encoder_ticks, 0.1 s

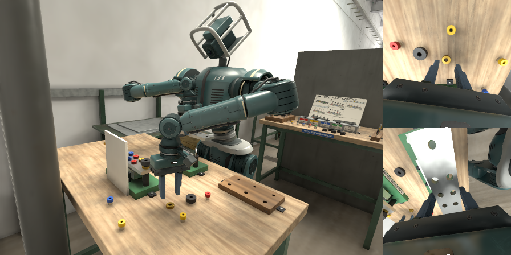R joints 81 16 -80 136 -96 92 29, 224 13 156, 0 19 -98, -100 1 1, 58. L joints 94 40 -111 90 -87 72 -56, 502 212 54, 0 0 -100, 97 -26 0, 38. Torso joints 432. Base. Camera 854 651 402, -68 -69 -25, -72 69 5
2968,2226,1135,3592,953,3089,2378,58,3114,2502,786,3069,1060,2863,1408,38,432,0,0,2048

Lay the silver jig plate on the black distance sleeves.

2945,2231,1101,3590,916,3079,2369,48,3114,2503,786,3070,1060,2862,1409,38,432,0,0,2048
